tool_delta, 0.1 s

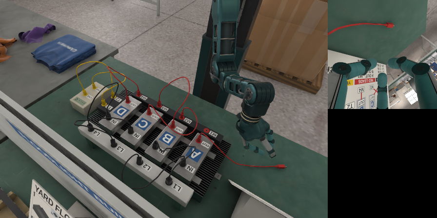R 380 621 375, 60 73 -32, 72 -67 -16, 24, tips 0 -21 152, 18 10 152, -18 10 153. Base. Camera 769, 2 74 67, 100 -3 0

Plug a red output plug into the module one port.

R509512537489514531501i500500500m500501500 B500500500
